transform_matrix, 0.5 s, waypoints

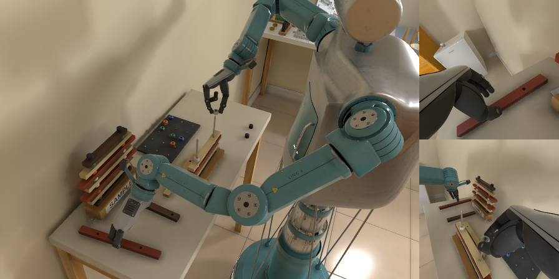R 388 -106 220, -12 48 -87, 97 26 1, 6, tips 16 31 125, 15 61 125, 7 44 65. L 606 298 52, 24 -5 -97, -20 -98 0, 34, tips 15 -23 124, 21 -71 126, 4 -71 125. Camera 353 841 892, 4 -76 -65, -99 -10 6
right matrix: -0.229 0.966 -0.124 0.388 0.836 0.260 0.483 -0.106 0.499 0.006 -0.867 0.220; gripper: 0.006; thumb: 0.016 0.031 0.125; index: 0.015 0.061 0.125; middle: 0.007 0.044 0.065
left matrix: 0.951 -0.203 0.235 0.606 -0.198 -0.979 -0.045 0.298 0.239 -0.004 -0.971 0.052; gripper: 0.034; thumb: 0.015 -0.023 0.124; index: 0.021 -0.071 0.126; middle: 0.004 -0.071 0.125

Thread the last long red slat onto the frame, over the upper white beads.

right matrix: -0.224 0.966 -0.132 0.390 0.835 0.260 0.484 -0.107 0.502 -0.002 -0.865 0.205; gripper: 0.000; thumb: 0.017 0.036 0.123; index: 0.016 0.056 0.124; middle: 0.007 0.044 0.067
left matrix: 0.952 -0.194 0.235 0.614 -0.190 -0.981 -0.044 0.299 0.239 -0.003 -0.971 0.024; gripper: 0.027; thumb: 0.015 -0.028 0.124; index: 0.021 -0.064 0.126; middle: 0.004 -0.066 0.125
